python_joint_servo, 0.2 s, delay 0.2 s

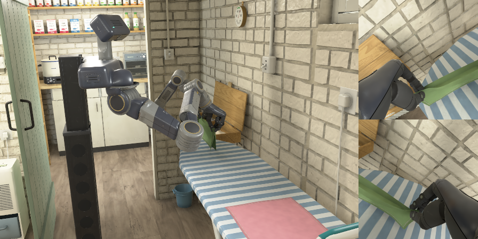R joints 34 68 -70 108 42 -93 60, 506 -92 182, 0 9 -100, 100 0 0, 0, tips 17 32 124, 24 44 123, 5 42 123, -10 43 56, -22 42 51. L joints 18 47 -39 109 20 -108 35, 503 105 194, 0 -10 -99, -100 0 0, 0, tips 14 -33 123, 18 -46 124, 6 -49 122, -10 -43 56, -22 -42 51. Torso joints 568. Base. Camera -9 -1542 651, 22 94 -26, 97 -24 -3
right.servo_j([0.591, 1.186, -1.228, 1.880, 0.725, -1.620, 1.050])
right.gripper.move(0.000)
right.move_thumb(0.017, 0.032, 0.124)
right.move_index(0.024, 0.044, 0.123)
right.move_middle(0.005, 0.042, 0.123)
right.move_ring(-0.010, 0.043, 0.056)
right.move_little(-0.022, 0.042, 0.051)
left.servo_j([0.316, 0.814, -0.672, 1.906, 0.357, -1.879, 0.615])
left.gripper.move(0.000)
left.move_thumb(0.014, -0.033, 0.123)
left.move_index(0.018, -0.046, 0.124)
left.move_middle(0.006, -0.049, 0.122)
left.move_ring(-0.010, -0.043, 0.056)
left.move_little(-0.022, -0.042, 0.051)
torso.move(0.568)
base.move(0.000, 0.000, 0.000)

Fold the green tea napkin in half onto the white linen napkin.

right.servo_j([0.594, 1.185, -1.228, 1.880, 0.726, -1.619, 1.048])
right.move_thumb(0.019, 0.057, 0.114)
right.move_index(0.019, 0.034, 0.119)
right.move_middle(0.005, 0.033, 0.118)
left.servo_j([0.314, 0.815, -0.673, 1.905, 0.356, -1.879, 0.616])
left.move_thumb(0.017, -0.050, 0.117)
left.move_index(0.019, -0.036, 0.119)
left.move_middle(0.005, -0.046, 0.120)
left.move_little(-0.021, -0.042, 0.051)
base.move(0.001, 0.109, -0.003)
